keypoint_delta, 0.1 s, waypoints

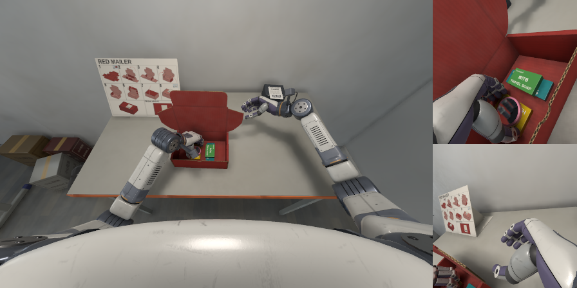R 136 465 493, -86 50 -11, -14 -1 99, 45, tips 15 17 124, 21 77 126, 4 77 126, -13 78 121, -28 80 109. L -101 591 365, 0 100 1, -54 1 -84, 69, tips 15 -5 124, 21 -88 126, 4 -89 126, -13 -88 122, -27 -89 109. Base. Head 0 56. Camera 1406, 0 83 56, 100 0 0

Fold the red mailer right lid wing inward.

R499500501503500493500501501t500500500i500500500m500500500r500500500l500500500 L500462500497500496502500504t500500500i500500500m500500500r500500500l500501500 B500500500 E495500
